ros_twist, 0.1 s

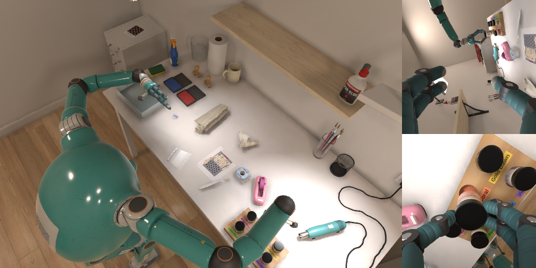R 470 -522 126, 0 1 -100, -87 -49 0, 32, tips 0 -24 144, 12 25 146, -12 26 147. L 466 177 258, 0 -100 0, 34 0 -94, 61, tips 0 39 145, 12 -38 147, -12 -38 147. Base. Camera 7 -601 1305, 38 42 -82, 77 -64 3

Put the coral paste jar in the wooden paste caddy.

right_twist: {linear: {x: 0.001, y: -0.001, z: -0.039}, angular: {x: 0.00, y: 0.00, z: 0.00}}
right_gripper: {position: 0.017}
right_thumb: {thumb_x: 0.000, thumb_y: 0.000, thumb_z: 0.000}
right_index: {index_x: 0.000, index_y: 0.000, index_z: 0.000}
right_middle: {middle_x: 0.000, middle_y: 0.000, middle_z: 0.000}
left_twist: {linear: {x: 0.000, y: 0.000, z: 0.000}, angular: {x: 0.00, y: 0.00, z: 0.00}}
left_gripper: {position: 0.060}
left_thumb: {thumb_x: 0.000, thumb_y: 0.000, thumb_z: 0.000}
left_index: {index_x: 0.000, index_y: 0.000, index_z: 0.000}
left_middle: {middle_x: 0.000, middle_y: 0.000, middle_z: 0.000}
cmd_vel: {linear: {x: 0.000, y: 0.000}, angular: {z: 0.00}}
